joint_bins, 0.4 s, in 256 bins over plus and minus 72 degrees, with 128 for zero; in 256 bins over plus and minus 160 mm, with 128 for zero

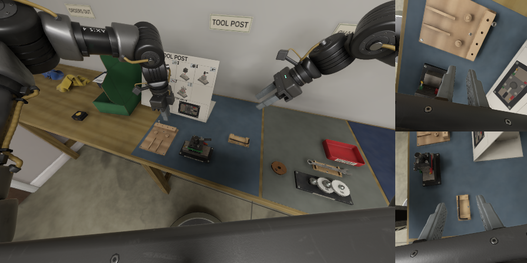R joints 111 60 -94 113 -64 25 81, 506 -270 244, 17 55 -82, 96 -30 0, 50. L joints 112 10 -113 89 -71 23 63, 552 98 148, -1 -1 -100, 97 -26 -1, 20. Torso joints 732. Base. Head -4 51. Camera 125 -6 559, 62 -5 -78, -8 -100 0

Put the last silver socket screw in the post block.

128 128 128 128 128 128 128 116 117 131 125 107 127 124 153 45 128 128 128 128 128 128
